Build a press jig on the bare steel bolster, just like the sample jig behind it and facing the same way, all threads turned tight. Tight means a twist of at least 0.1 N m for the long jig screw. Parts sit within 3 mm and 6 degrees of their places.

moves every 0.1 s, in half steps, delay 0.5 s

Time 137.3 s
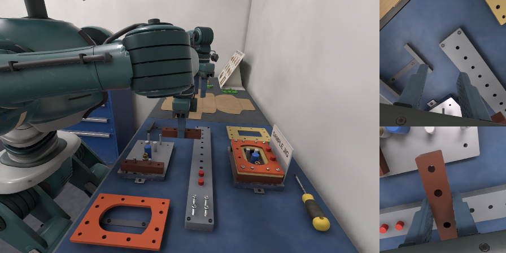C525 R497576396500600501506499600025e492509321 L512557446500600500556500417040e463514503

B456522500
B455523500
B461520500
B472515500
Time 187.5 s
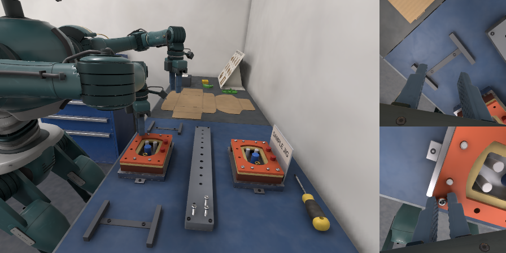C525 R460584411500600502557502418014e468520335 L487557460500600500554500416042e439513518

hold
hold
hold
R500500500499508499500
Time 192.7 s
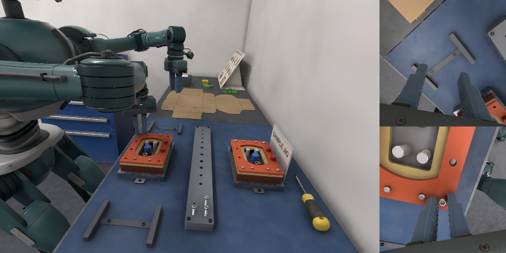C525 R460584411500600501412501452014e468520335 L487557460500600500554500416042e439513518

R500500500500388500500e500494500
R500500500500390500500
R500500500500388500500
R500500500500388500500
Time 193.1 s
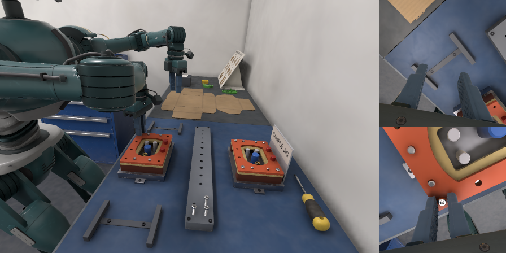C525 R460584411500600502477502403014e468520335 L487557460500600500554500416042e439513518

R500500500500414500500
R500500500500458500500
hold
hold
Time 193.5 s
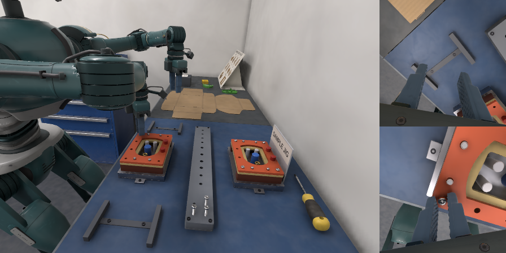C525 R460584411500600502557502418014e468519335 L487557460500600500554500416042e439513518

R500500500499500499486
hold
R500500500500500500500
hold
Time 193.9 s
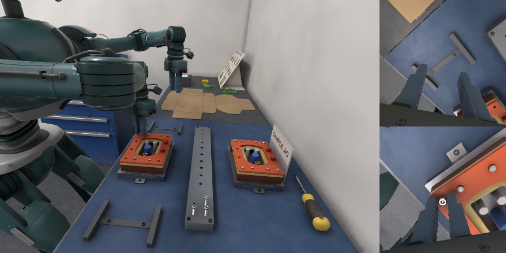C525 R460584411499600502589501455014e468520335 L487557460500600500554500416042e439513518

R500500500500526500500
R500500500500570500500
R500500500500600500500
R501500499500610500500
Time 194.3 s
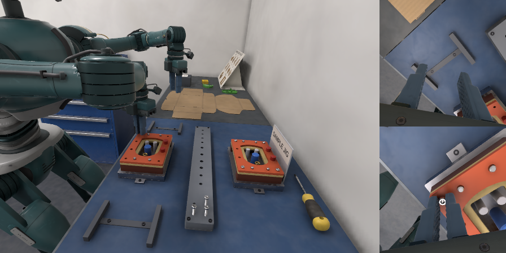C525 R460584411500600501589501455009e468519335 L487557460500600500554500416042e439513518

R501500499500612500500
R501500499500610500500
R501500499500610500500
R501500499500612500500
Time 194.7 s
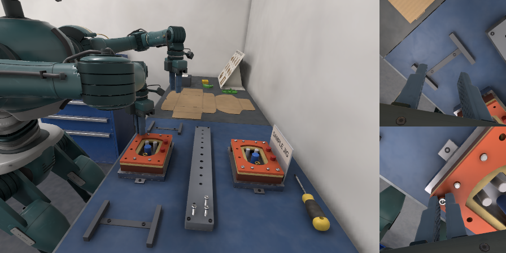C525 R460584411500600501569501428009e468520335 L487557460500600500554500416042e439513518

R501500499500612500500
R501500499500612500500e500496500
R501500499500612500500
R501500499500610500500
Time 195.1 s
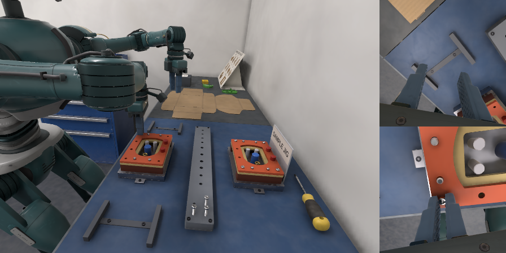C525 R460584411500600502494502400009e468520335 L486557460500600500554500416042e439513518

R500500497500612500500
R500500497499612501500
R500500497499610501500
R500500497497612500500
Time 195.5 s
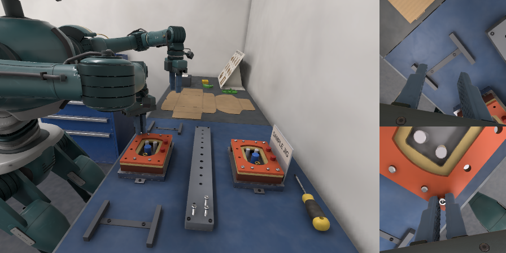C525 R460584411500600502422501438009e468520335 L487557460500600500554500416042e439513518

R500500497497612500500
R500500497500612500500
R500500497500610500500
R500502497499610501500
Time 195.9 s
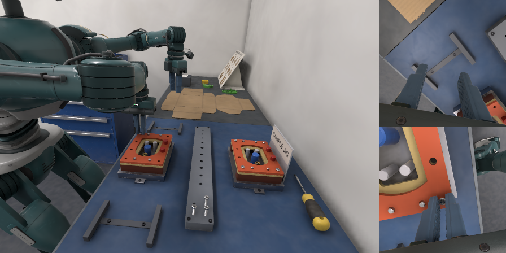C525 R460584411500600502401499516009e468521335 L487557460500600500554500416042e439512518

R499502499499612501500
R499500499500612500500
R499500499500586500500
R499500499499542501500
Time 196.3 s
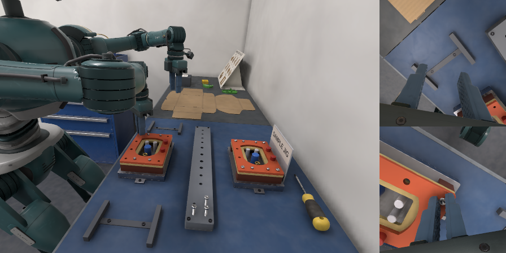C525 R460584411500600502446499584009e468521335 L487557460500600500554500416042e439512518

hold
hold
R499500499500498500510
R499500499500498500506
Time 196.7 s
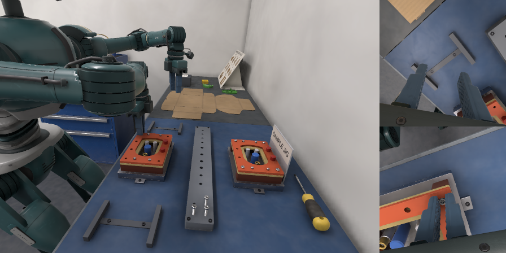C525 R460584411500600502524498597009e468522335 L487557460500600500554500416042e439512518

hold
hold
R501500501500492500500
R500500500500454500500
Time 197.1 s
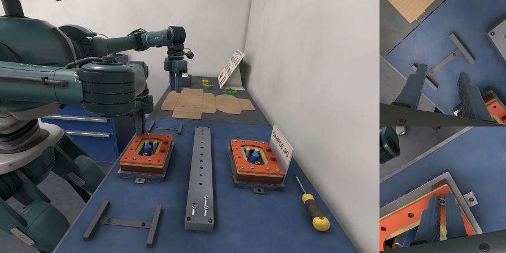C525 R460584411499600501534499594010e468522335 L487557460500600500554500416042e439512518

R500500500500412500500e501488504
R500500500500394500500
R500500500500388500500
R500500500500388500500
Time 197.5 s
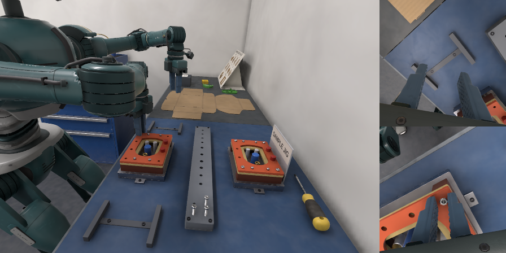C525 R460584411499600501533499594015e468522335 L487557460500600500554500416042e439512518

R500500500500388500500
R500500500500390500500
R500500500500390500500
R500500500500388500500
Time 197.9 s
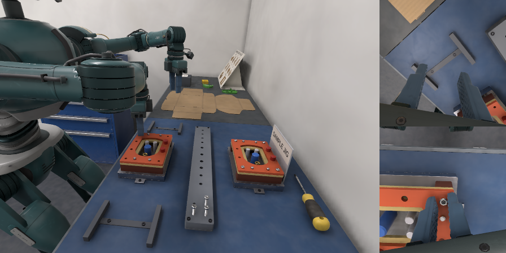C525 R460584411500600501470499596015e468521335 L487557460500600500554500416042e439513518

R500500500500388500500
R500500500500388500500
R500500500500390500500
R500500500501390501500
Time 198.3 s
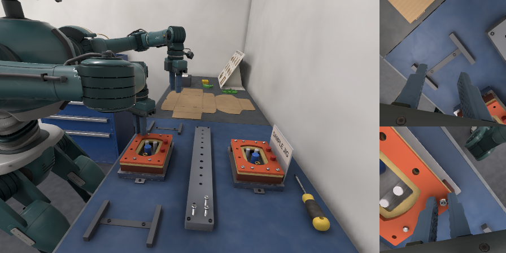C525 R460584411500600501409499542015e468521335 L487557460500600500554500416042e439513518

R500500500501388501500
R500500500500390500500
R500500500500390500500
R500500500500390500500e500492500
